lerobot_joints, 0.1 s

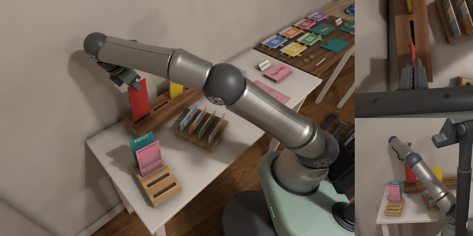R joints 3 50 -35 48 0 96 -73, 604 -260 233, -33 -32 -89, -70 72 0, 1. Torso joints 441. Base. Camera 464 369 726, -1 -69 -73, -100 2 -1
{"j1.pos": 2.8, "j2.pos": 50.1, "j3.pos": -34.6, "j4.pos": 47.8, "j5.pos": 0.1, "j6.pos": 96.3, "j7.pos": -72.9, "grip.pos": 1, "t1.pos": 440.8, "forward.pos": 0.0, "left.pos": 0.0, "turn_left.pos": 0.0}

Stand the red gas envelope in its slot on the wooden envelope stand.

{"j1.pos": 1.4, "j2.pos": 50.6, "j3.pos": -36.7, "j4.pos": 50.5, "j5.pos": 1.7, "j6.pos": 93.8, "j7.pos": -73.0, "grip.pos": 0, "t1.pos": 441.5, "forward.pos": 0.0, "left.pos": 0.0, "turn_left.pos": 0.0}
